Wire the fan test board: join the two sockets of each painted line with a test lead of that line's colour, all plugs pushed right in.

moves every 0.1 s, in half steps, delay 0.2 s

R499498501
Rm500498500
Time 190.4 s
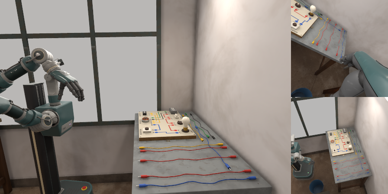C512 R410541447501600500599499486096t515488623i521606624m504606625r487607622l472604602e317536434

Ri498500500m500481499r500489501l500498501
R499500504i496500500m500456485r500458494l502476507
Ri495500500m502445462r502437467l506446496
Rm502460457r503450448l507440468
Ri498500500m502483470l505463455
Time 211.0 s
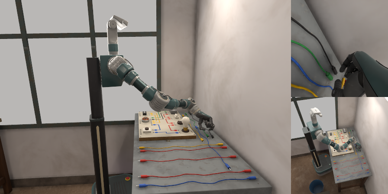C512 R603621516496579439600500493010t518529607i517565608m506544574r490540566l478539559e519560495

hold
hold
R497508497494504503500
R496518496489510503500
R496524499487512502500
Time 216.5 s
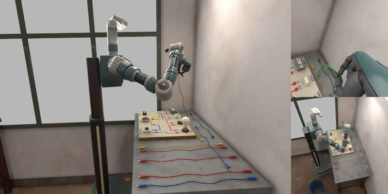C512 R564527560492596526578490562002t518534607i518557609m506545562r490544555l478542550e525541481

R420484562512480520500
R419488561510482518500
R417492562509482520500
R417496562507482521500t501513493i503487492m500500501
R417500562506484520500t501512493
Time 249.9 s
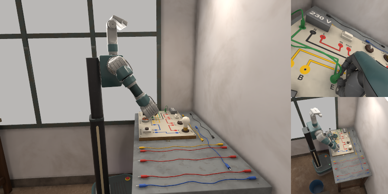C512 R514620595503599514599499488000t514542603i520551605m506545562r489543556l478542551e505577511

R489502506t507516490i504483489m500500501r500500501
R492498503t505506497i501494496m500499505r500500503l501499503
R493498502t505493502i499509501m500498509r501498508l501498507
R492498503t504487502i498514501m500499506r500499506l500499505
R492494506t504487502i498513502m500500506r500499503
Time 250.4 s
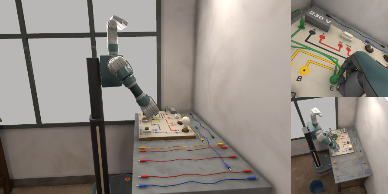C512 R514620595503599514599499488000t513542604i520551606m506545563r490542556l478542551e505577511

R495488511499500501500t504487503m500500505r500500502l500500502
R497488511t502495501m500500503r500500502
Rt500499500m500500502r500500502
Rt500502500
Rr500499501l501499501
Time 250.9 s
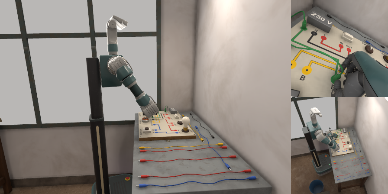C512 R513618596502599513599500488011t518527607i518565608m506543574r490541564l478540558e505577512

Rt500501500
R497498503t499505500i500495500
R496496504
Rt500504500i501495500
R497498503i500495500
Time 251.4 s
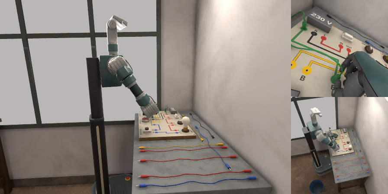C512 R513618596502599513599500488008t518530607i518564608m506543575r490540566l479539560e505577513

Rt500501500i500495500
Rt500502500i500495500
Rt500503500
Rt501503497i501495497m500500499
Rt502513492i503487491m500500497r500501498l500501498
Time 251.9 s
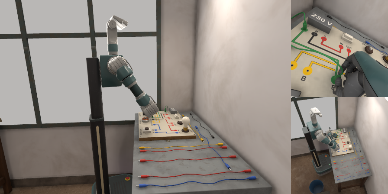C512 R513617597502599513599500488001t517534607i518557609m506543575r490540566l479539560e505577513

Rt503521485i505480484r500500497l501500497
Rt503524483i505478482m500500497r500500497l501500497
Rt504525483i506477482m500500497r500500497l501500497
Rm500500497r500500497
Rm500500497r500500497l500500498
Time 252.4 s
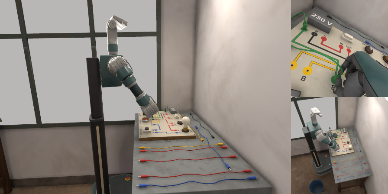C512 R513617597502599513599500488001t518534607i519556608m506543571r490540563l479539557e505577513

Rt504525482m500500497r500500497l500500498
R500504500
R499508499m500500497r500501497l500501498
R500512497
R499516496
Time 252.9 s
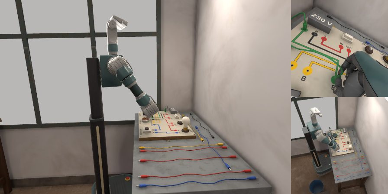C512 R513617597502599513599500488000t518534607i518556609m506543567r490540559l479539553e505577513

R499518496m500501498r499501499l500501499
R499522496
R497524497
R497524497t503525483m500501499r500502499l500501499
hold
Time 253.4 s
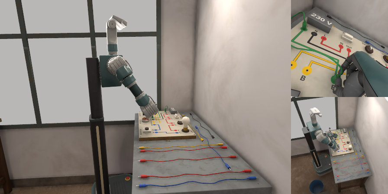C512 R513618596502599514599500488001t518534607i519556608m506544563r490542556l478541551e505577512

R497524497
hold
hold
R499526496
R500528494497498503500
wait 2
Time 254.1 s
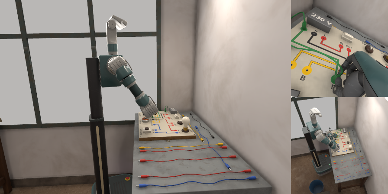C512 R513618596502599514599500488002t518534606i519557608m506545562r490543556l478542551e505577512

hold
R497510500t502513493i503487493
R497500500t501500500i500499500e506496503
R497498500t500499500i500501500
R497498500t500498500i500502500
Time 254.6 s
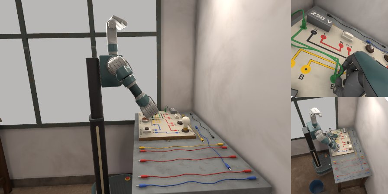C512 R513619595501599514599501489001t518534606i518556608m506545562r490543556l478542551e505577511

R496494496t500497500i500503500
R497486489t500494501i499507500m500499504r500499502l500499501
R498472482t500497500m500499506r500498506l501498505
R502460475500496503500m500500506r500499504l500499504
R514444466500488506500m500500506r500497504l501498504
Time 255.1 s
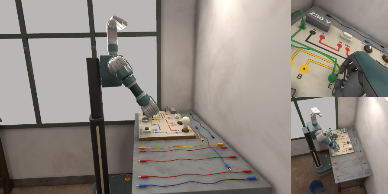C512 R513617594501599513599501489009t518529607i518562608m506544565r490542557l478541551e506577510

R529430456497480509500m500500505r500498504l501499504e540452441
R550426445495474511500m500499504l501499504e550434429
R567428440492470511500m500500502e547424417
R580438432487474510500m500500502r500500502e537422416
R587448428485480507500l500500501e526422425
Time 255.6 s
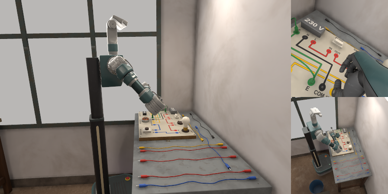C512 R521601582492599511600508504010t518529606i518564608m506544573r490539564l479539558e513567498

R592462425482488502500r500501501e516430435
R594472424480494497500r500501501e509438445
R595482422477500495500
R596490421474504492500
R598498419472508492500
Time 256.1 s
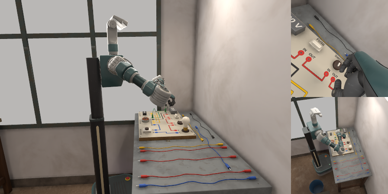C512 R545590562488599494598513516010t518529606i518564608m506544574r490540566l478539560e520548479

R596504421470510491500
R596512421470510491500
R595520422469510492500e510482501
R595526422469512492500e514488511
R595534425467512493500e516496521
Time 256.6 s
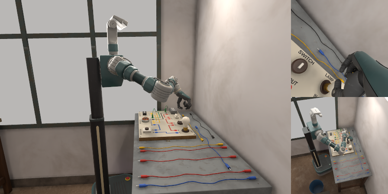C512 R569590541493596472599510507010t518529606i518564608m506544574r490540566l478539560e521541474

R591546426467512493500e517504531
R588556432469512495500
R581570437470508493500
R574578441473506493500
R561580451476502493500
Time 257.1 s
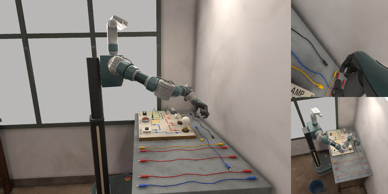C512 R594600520492584447600506494010t518529606i518564608m506544574r490540566l478539560e525540481

R548574465480500495500
R529558478484498496500
R517540488491498497500
R506520497497498497500
R500506500
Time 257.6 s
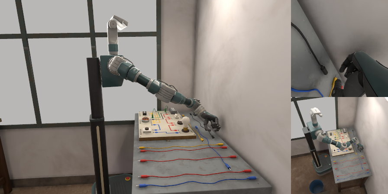C512 R609619506492571430600501490010t518529606i518564608m506544574r490540566l478539560e528547495

R497500503
hold
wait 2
R496498504
hold
hold
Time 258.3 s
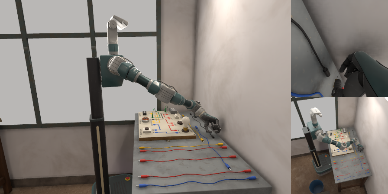C512 R610621506494571430600500491010t518529606i518564608m506544574r490540566l478539560e528549498

hold
R497506506
R499516510
R499526513
R500530511
R497530509501500499500
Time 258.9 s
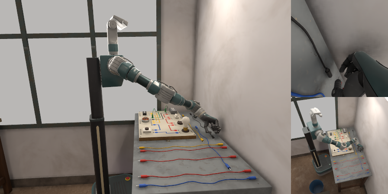C512 R610622507494571430600500491010t518529606i518564608m506544574r490540566l478539560e528550499

R497526503
R497518500
R497512500
R497508503
hold
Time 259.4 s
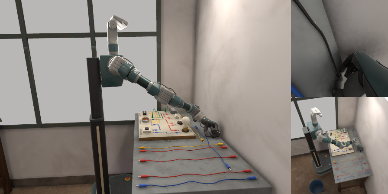C512 R610630508494572430600500491009t517529606i518564608m506544574r490540566l478539560e527553505

hold
R496504501500500503500t500502501i500498501
R496500501t501504501i501496501
R496500501500500503500i501495500
Rt501504500i501495500
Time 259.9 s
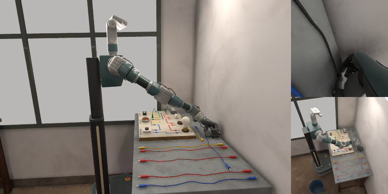C512 R610630508494572431600500490009t517530606i518564607m506544574r490540566l478539560e527553506

Ri500494500
hold
Rt500499500
Rt500500498i501496497m500500499r500500499l500500499
Rt500505497i501493496m500500497r500500497l501500497
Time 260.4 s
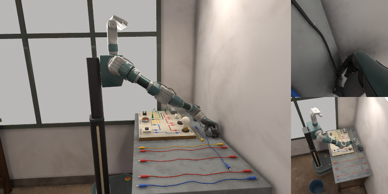C512 R611630509493572431600500490002t518534607i518560609m506544574r490540566l478539560e527553506

Rt501508496i502491495
Rm500500497r500500497l501501497
R496500501t501510495i502489495m500500497r500500497l501501497
R496494501t502516491i503483490m500500497r500500497
R494486500t502519489i504481488m500500497r500500497l500500498
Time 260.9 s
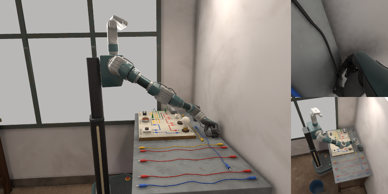C512 R611630508493572431600501490001t518535605i519558607m507544571r490540563l479539557e527553506

R493466502501500501500i504482488m500500497r500500497l500500498e507482476
R490448507504500504500t501515492i502485491m500500497l500500498e508472466
R483426512509500506500t501511495i502489494m500500497r500501497l500501498e508464452
R478408517513500510500t501510495m500500497
R471390524519498512500t501511494l500501499
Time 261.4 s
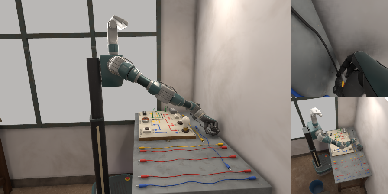C512 R610624509492573432600502491001t518535606i519557608m507544566r490540559l479540553e528550501

R465378530523496514500t501513493i502487492m500501498r499501499l500501499
R461374535524492512500t502515491i503485490r499502499
R461372537527488509500t502517490i503483489e495448445
R461374540528484508500t502519489i502482487
R460374542530482507500t503521487i504480486
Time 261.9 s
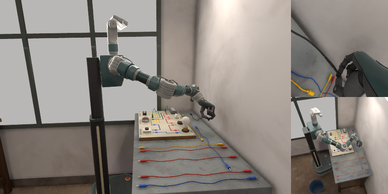C512 R602597516487582445599513495001t518535606i521557609m507545563r490542556l478542551e528538484

R457378545531480505500i505480485
R457380545531480502500
R457388547530480501500
R457394550530480501500e495470482
R454402553530480501500e497472486
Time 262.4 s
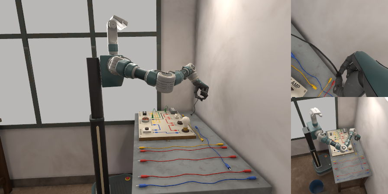C512 R593566528491594467598515516001t518535607i518557609m507545562r490543556l478542551e525528473

R454410553528480500500e497478489
R450422557527480501500
R446432559526480505500
R439442560524480507500t502519488i504481487
R432452559523478508500t502520487i504481486
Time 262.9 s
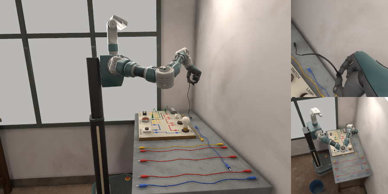C512 R581541542495599490593508536001t518535607i518557609m507545562r490543556l478542551e525521470

R426460556520478511500t503521486i505480485
R420466554519478515500t503519488i504482486
R416472549516478518500t503521487i504480485
R412476545513478518500
R407480541512480520500
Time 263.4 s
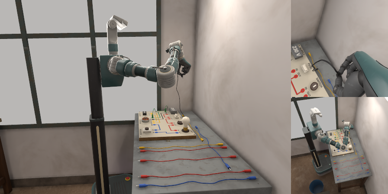C512 R564529558487599508583507555001t518535607i518557609m507545562r490543556l478542551e527521473

R406482540510480521500t502521486
R406488540509478522500
R406492540509478522500e509506517
R409502542507480521500
R412510545505482521500
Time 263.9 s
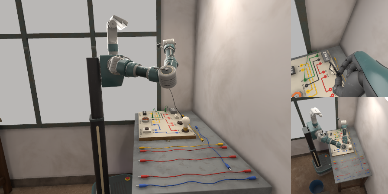C512 R539524569467593514569514571001t519535607i519557609m507545562r490543556l478542551e529522478

R419526549503486520500t501519488i504481487
R429540553503488520500t501515491i503485490r500501499
R446556556502494516500t500510494i502489493m500501499l500501499
R461570560500500511500t500509495i502490494
R480582561500506506500
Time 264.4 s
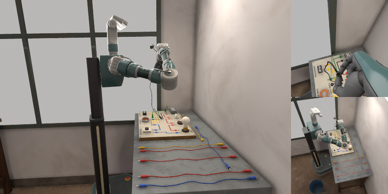C512 R517528581449585512555522581001t519535607i518557609m507545562r490543556l478542551e533527486

R492590562501512501500t500511494i502489493m500499501l500499501
R505598561503520497500t501513493i503487492r500500501
R515604562503524494500t501515491i503485490
R522608563504528490500t502517490i504483489l501500500
R528610563505530486500t502519488i504482487
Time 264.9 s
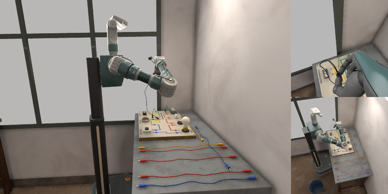C512 R513550597445582516559524577001t518535607i518557609m507545562r490543555l478542551e531540495

R529610562507532482500t502521487i504480485
R531608560508534480500
R531600558511536480500
R533590552512540481500
R536574543515546484500
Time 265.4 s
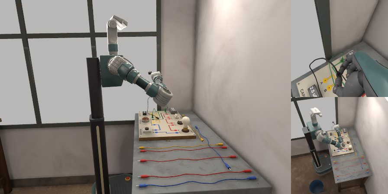C512 R520579613461586532579513560001t518535607i519557609m507545563r490543556l478542551e524557503

R539558535518552487500
R541540523521560490500e438560529
R543528516523564494500e435554535
R544522512524566495500e433550543
R544522512523568497500e433544555
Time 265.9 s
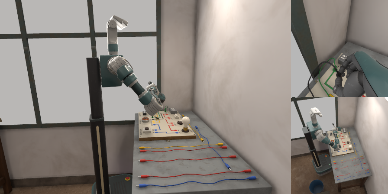C512 R531597624490584554597497523001t518535607i519557609m507545563r490543556l478542551e509574511

R540528511523568497500e433538563
R536532512523566497500e437530567
R527540509520558497500e446520564
R521542507517550497500e456512557
R514542503513536498500t502519488i504481486e468506542
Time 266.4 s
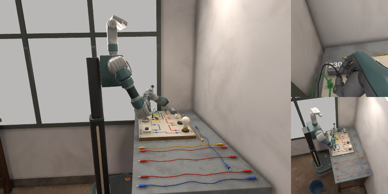C512 R542604628527571565594496465001t518535607i519557609m507545563r490543556l478542551e492584525

R507538501508522500500t501515492i503485490m500501499r500500499e479504527
R503528500t500510495i502489493l500501499e490500513
R500516500500504500500t500509495i502490493e497500506
R499506499
Rm500499501l500499501
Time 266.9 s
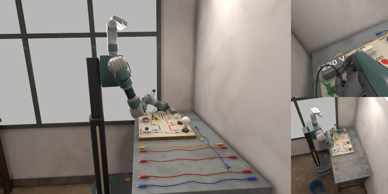C512 R546614629545564562580500441002t518535607i518557609m507546562r490543555l478542550e485586534

hold
hold
hold
hold
R499500499
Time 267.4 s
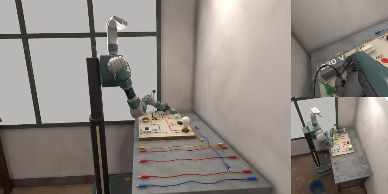C512 R546615629546565561580500440001t518534606i518557608m507545563r490543555l477542551e485586535

hold
hold
hold
hold
R500508500497500500500
R500514500494500503500e516494504
